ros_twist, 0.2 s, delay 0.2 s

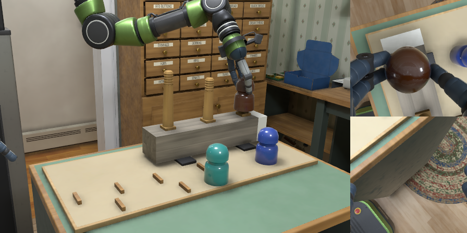R 515 -7 83, 39 43 -81, 80 -60 7, 126, tips 0 -75 146, 12 74 147, -12 74 147. L 493 663 180, 10 32 -94, 94 -35 -2, 44, tips 0 31 145, 12 -29 146, -12 -31 146. Base. Camera 1310 -26 433, -83 47 -32, 49 87 2

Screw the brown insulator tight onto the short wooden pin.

right_twist: {linear: {x: 0.000, y: 0.000, z: 0.000}, angular: {x: 0.00, y: 0.00, z: 0.00}}
right_gripper: {position: 0.126}
right_thumb: {thumb_x: 0.000, thumb_y: 0.000, thumb_z: 0.000}
right_index: {index_x: 0.000, index_y: 0.000, index_z: 0.000}
right_middle: {middle_x: 0.000, middle_y: 0.000, middle_z: 0.000}
left_twist: {linear: {x: 0.001, y: 0.004, z: -0.003}, angular: {x: -0.01, y: 0.02, z: -0.05}}
left_gripper: {position: 0.043}
left_thumb: {thumb_x: 0.000, thumb_y: 0.045, thumb_z: 0.005}
left_index: {index_x: 0.000, index_y: -0.035, index_z: 0.004}
left_middle: {middle_x: 0.000, middle_y: -0.040, middle_z: 0.005}
cmd_vel: {linear: {x: 0.000, y: 0.000}, angular: {z: 0.00}}
